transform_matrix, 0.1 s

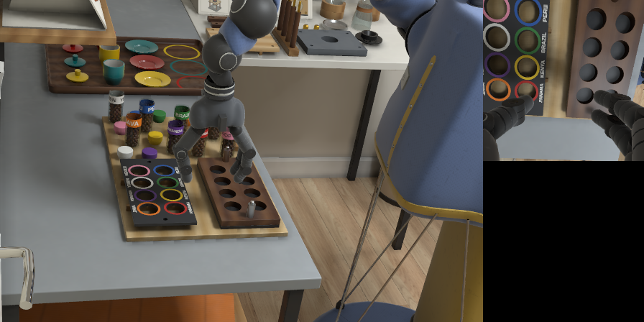R 611 273 114, -5 -1 -100, -97 -23 5, 84, tips 0 -54 177, 15 52 178, -15 52 179. Base. Camera 728 1701 960, -10 -86 -49, -99 4 13
matrix: 0.229 -0.972 -0.048 0.611 -0.973 -0.229 -0.013 0.273 0.002 0.050 -0.999 0.114; gripper: 0.084; thumb: 0.000 -0.054 0.177; index: 0.015 0.052 0.178; middle: -0.015 0.052 0.179
base: 0.000 0.000 0.000

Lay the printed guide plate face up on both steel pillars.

matrix: 0.221 -0.975 -0.030 0.656 -0.975 -0.220 -0.010 0.255 0.003 0.031 -1.000 0.110; gripper: 0.130; thumb: 0.000 -0.078 0.177; index: 0.015 0.080 0.178; middle: -0.015 0.080 0.179
